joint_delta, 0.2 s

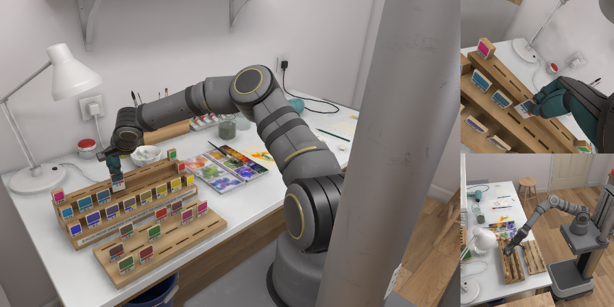R joints 27 64 56 78 -88 40 58, 649 77 123, 0 0 -100, 100 -1 0, 0, tips 13 34 105, 17 46 105, 4 46 106. Torso joints 563. Base. Camera -129 366 634, 64 -59 -49, -67 -75 2

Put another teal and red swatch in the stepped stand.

R505492492522480485514500t501513496i500493497m500495498 B500500500
